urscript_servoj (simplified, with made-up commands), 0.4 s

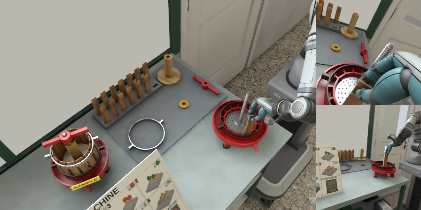R joints 14 21 37 102 134 -92 -16, 439 -15 196, 25 -21 -95, -53 -84 5, 2, tips 13 29 104, 20 44 105, 6 43 106. Torso joints 577. Base. Camera 1016 195 1024, -37 -46 -80, -73 69 -6
servoj([0.2432, 0.3625, 0.6430, 1.7787, 2.3310, -1.6021, -0.2830])
rq_move(250)
set_thumb([0.013, 0.029, 0.104])
set_index([0.020, 0.044, 0.105])
set_middle([0.006, 0.043, 0.106])
set_torso([0.577])
set_base([0.000, 0.000, 0.0000])

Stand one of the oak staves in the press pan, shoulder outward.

servoj([0.2469, 0.3768, 0.6394, 1.7740, 2.3423, -1.5928, -0.2715])
rq_move(255)
set_thumb([0.014, 0.039, 0.101])
set_index([0.019, 0.039, 0.103])
set_middle([0.005, 0.038, 0.103])
set_base([0.000, 0.000, -0.0001])
